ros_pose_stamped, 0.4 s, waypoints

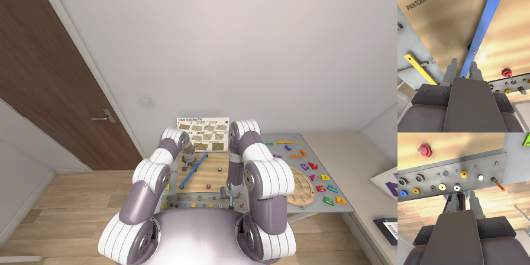R 255 -170 129, 1 0 -100, 1 -100 0, 28. L 485 49 77, 2 0 -100, -49 -87 -1, 32. Base. Camera 22 -4 955, 67 -1 -74, -2 -100 0
right_pose: {position: {x: 0.2555, y: -0.1704, z: 0.1290}, orientation: {x: -1.000, y: -0.003, z: -0.003, w: 0.001}}
right_gripper: {position: 0.0278}
left_pose: {position: {x: 0.4849, y: 0.0492, z: 0.0773}, orientation: {x: -0.967, y: 0.254, z: -0.008, w: 0.001}}
left_gripper: {position: 0.0323}
base: {forward: 0.0000, left: 0.0000, turn_left: 0.000}

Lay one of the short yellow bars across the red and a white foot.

right_pose: {position: {x: 0.2558, y: -0.1696, z: 0.1292}, orientation: {x: -1.000, y: -0.003, z: -0.004, w: -0.001}}
left_pose: {position: {x: 0.4404, y: 0.1915, z: 0.0538}, orientation: {x: -1.000, y: 0.016, z: -0.003, w: -0.001}}
base: {forward: -0.0001, left: 0.0001, turn_left: 0.000}
